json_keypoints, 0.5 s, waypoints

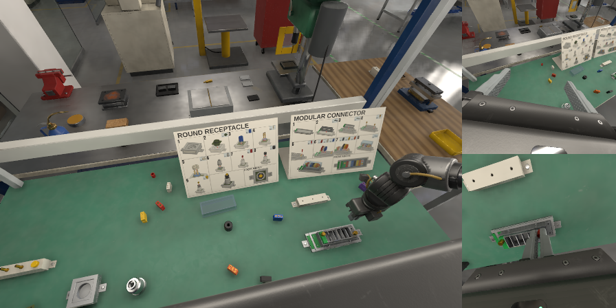R 311 -503 108, -1 0 -100, -1 -100 0, 6. L 307 508 474, 77 -41 -49, -53 -84 -13, 110. Base. Head -11 52. Camera 124 -14 829, 61 -12 -79, -19 -98 0
{"right": {"points": [311.6, -502.3, 228.2, 311.0, -489.4, 108.2, 310.7, -515.8, 108.2]}, "left": {"points": [214.9, 556.9, 533.4, 272.4, 453.2, 465.8, 341.4, 562.1, 482.5]}, "base": [0.0, 0.0, 0.000], "head": [-0.191, 0.906]}

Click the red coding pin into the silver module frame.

{"right": {"points": [286.7, -507.8, 207.8, 286.8, -497.5, 87.8, 286.7, -517.9, 87.8]}, "left": {"points": [214.6, 556.6, 533.2, 272.1, 452.9, 465.6, 341.2, 561.7, 482.4]}}
